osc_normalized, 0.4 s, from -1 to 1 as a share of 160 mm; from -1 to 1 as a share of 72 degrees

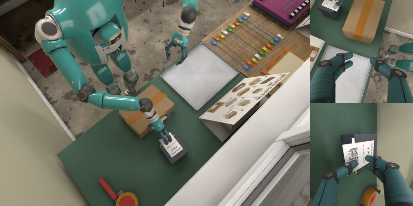R 722 -135 101, 71 -7 -70, 70 -7 71, 17, tips 0 -18 145, 12 17 147, -12 17 147. L 460 168 255, 12 -45 -88, -97 -25 -1, 40, tips 0 29 145, 12 -28 146, -12 -28 147. Base. Camera 840 -295 1096, -29 24 -93, 68 73 -2

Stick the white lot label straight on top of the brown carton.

[0.000, 0.000, 0.000, 0.000, 0.000, 0.000, 0.49, 0.000, 0.000, 0.000, 0.000, 0.000, 0.000, 0.000, 0.000, 0.000, 0.000, 0.000, 0.000, 0.000, 0.000, 0.000, 0.36, 0.000, 0.000, 0.000, 0.000, 0.000, 0.000, 0.000, 0.000, 0.000, -0.105, 0.033, 0.001]
